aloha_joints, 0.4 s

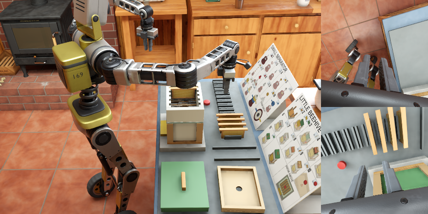R joints 98 51 -98 71 -84 90 50, 526 -366 1036, -1 1 -100, -51 -86 0, 30. L joints 116 42 -112 112 -74 79 95, 400 160 1053, 0 0 -100, 50 -86 0, 18. Torso joints 465. Base. Camera -315 -1277 1877, 38 69 -61, 87 -50 -4
[2.018, 0.737, -1.963, 1.963, -1.294, 1.377, 1.659, 0.16, 1.707, 0.899, -1.707, 1.239, -1.473, 1.579, 0.872, 0.27, 0.465, 0.000, 0.000, 0.000]

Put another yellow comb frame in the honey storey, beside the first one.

[2.018, 0.738, -1.963, 1.963, -1.293, 1.377, 1.659, 0.16, 1.514, 0.722, -1.711, 0.845, -1.484, 1.410, 0.655, 0.27, 0.465, 0.000, 0.000, 0.000]
